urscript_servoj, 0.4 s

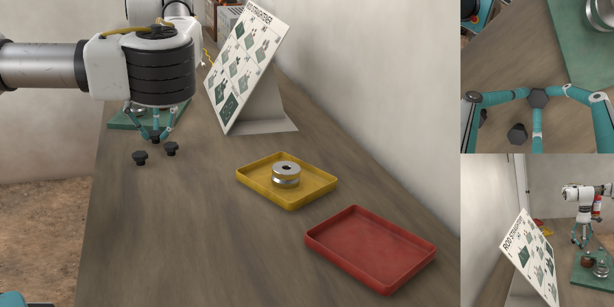R joints 97 45 -86 106 -89 94 -115, 499 -129 23, 0 0 -100, 100 -8 0, 29, tips 0 -20 199, 19 11 199, -18 10 199. Torso joints 254. Base. Camera 72 -1002 465, 53 71 -46, 80 -60 0
servoj([1.6919, 0.7877, -1.4987, 1.8497, -1.5611, 1.6361, -2.0025])
rq_move(213)
set_thumb([0.000, -0.020, 0.199])
set_index([0.019, 0.011, 0.199])
set_middle([-0.018, 0.010, 0.199])
set_torso([0.254])
set_base([0.000, 0.000, 0.0000])

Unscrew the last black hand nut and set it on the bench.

servoj([1.6917, 0.7865, -1.4992, 1.8488, -1.5616, 1.6359, -2.0048])
rq_move(184)
set_thumb([0.000, -0.031, 0.199])
set_index([0.027, 0.015, 0.199])
set_middle([-0.027, 0.016, 0.199])
set_base([0.000, 0.000, -0.0001])
